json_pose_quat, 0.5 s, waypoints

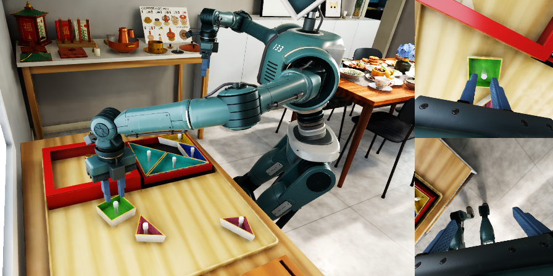R 373 -185 236, 0 0 -100, 0 -100 0, 110. L 524 482 75, 0 -1 -100, -72 -69 1, 27. Base. Camera 255 1090 617, 6 -87 -49, -99 -11 8
{"right": {"position": [0.373, -0.185, 0.236], "rotation": [0.000, -1.000, 0.000, 0.000], "gripper": 0.110}, "left": {"position": [0.524, 0.482, 0.075], "rotation": [0.004, 0.919, -0.394, 0.000], "gripper": 0.027}, "base": [0.000, 0.000, 0.000]}

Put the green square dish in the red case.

{"left": {"position": [0.523, 0.482, 0.052]}}
